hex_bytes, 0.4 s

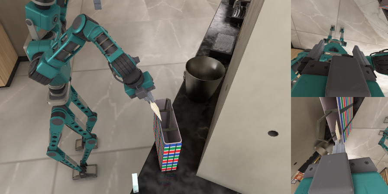R 20 616 572, 41 90 16, -89 43 -12, 0. L -212 426 992, 0 100 0, 13 0 -99, 94. Camera 1830, 0 73 69, 100 0 0

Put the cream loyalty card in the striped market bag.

8637DE80F7F680882CFFF801801800800800800000
